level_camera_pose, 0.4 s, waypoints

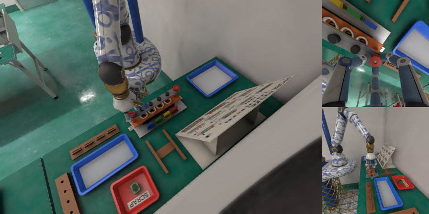R -162 560 318, 0 100 1, -81 0 -59, 24, tips 0 -21 146, 18 10 146, -17 10 146. Base. Camera 678, -5 85 53, 100 5 0
R459640329500600501419500441024t500500500i500500500m500500500 B500500500

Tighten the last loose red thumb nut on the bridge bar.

R460640330500600500404500527009t500514493i481490490m518489490
